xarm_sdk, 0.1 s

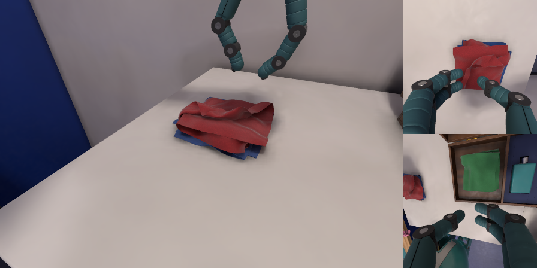R 462 -292 229, 1 31 -95, 0 -95 -31, 15, tips 0 -17 145, 12 16 147, -12 16 146. L 459 93 121, -1 1 -100, 1 100 1, 22, tips 0 21 145, 12 -19 147, -12 -19 147. Base. Head 26 35. Camera 187 38 193, 73 36 -58, 44 -90 0
right.set_servo_cartesian([461.9, -291.5, 228.6, -162.1, -0.4, -0.4])
right.set_gripper_position(103)
right.move_thumb(0.0, -16.5, 145.3)
right.move_index(11.5, 15.8, 146.5)
right.move_middle(-11.5, 15.8, 146.5)
left.set_servo_cartesian([459.1, 93.2, 120.8, 179.5, -0.5, 179.2])
left.set_gripper_position(150)
left.move_thumb(0.0, 20.5, 145.1)
left.move_index(11.5, -19.0, 146.6)
left.move_middle(-11.5, -18.8, 146.6)
base.move(0.0, 0.0, 0.0)
head.move(25.8, 35.4)

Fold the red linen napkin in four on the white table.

right.set_servo_cartesian([461.9, -291.4, 228.6, -162.1, -0.4, -0.4])
right.move_thumb(0.0, -16.8, 145.4)
right.move_index(11.5, 15.0, 146.6)
right.move_middle(-11.5, 16.0, 146.5)
left.set_servo_cartesian([458.7, 94.1, 117.8, 179.5, -0.5, 172.7])
left.set_gripper_position(104)
left.move_thumb(0.0, 18.5, 144.1)
left.move_index(11.5, -17.0, 145.6)
left.move_middle(-11.5, -16.8, 145.6)
base.move(-0.1, 0.0, 0.0)
